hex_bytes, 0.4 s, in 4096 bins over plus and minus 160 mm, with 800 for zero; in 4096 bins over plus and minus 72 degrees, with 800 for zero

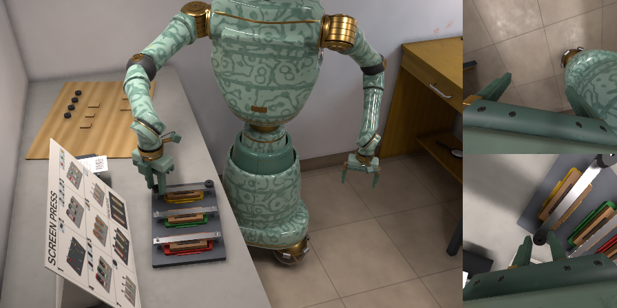R -216 883 980, 0 100 1, 84 0 -54, 32. L 512 1217 1379, 0 100 -1, -97 0 24, 110. Base. Camera 1744, 0 61 79, 100 0 0

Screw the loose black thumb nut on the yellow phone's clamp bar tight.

7F37FC8027FE7FF2E6B45800800800800800800000800800800
